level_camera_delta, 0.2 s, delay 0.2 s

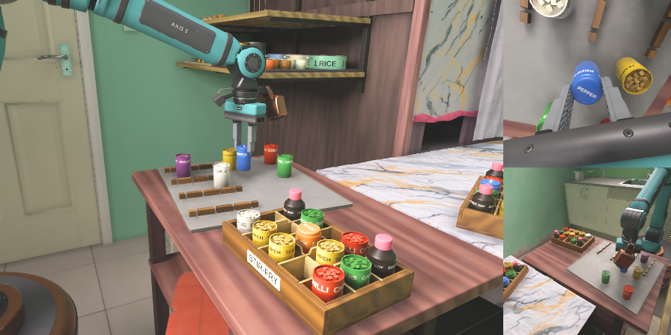R -15 251 977, 0 100 0, -77 0 64, 38. Camera 347, 1 31 95, 100 -2 0

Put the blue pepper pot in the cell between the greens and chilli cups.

R518423453500543500496
